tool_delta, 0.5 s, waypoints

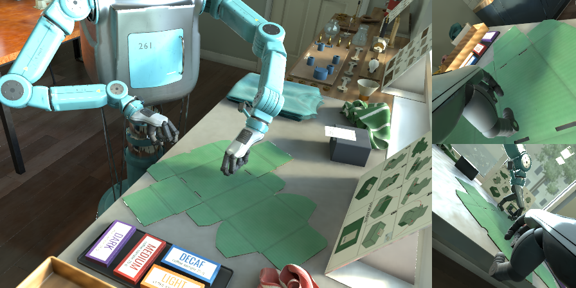R -100 665 971, 39 89 -23, 78 -45 -44, 17, tips 17 24 106, 17 70 107, 6 44 74. L 107 661 855, 1 100 1, 63 -2 78, 16, tips 17 -25 106, 17 -69 107, 6 -43 73. Base. Camera 688, 4 55 83, 100 -8 0

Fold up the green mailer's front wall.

R500489498501502498501t500500500i500500500m499500500 L500503492500501502503t500503504i499496506m500500505 B500500500
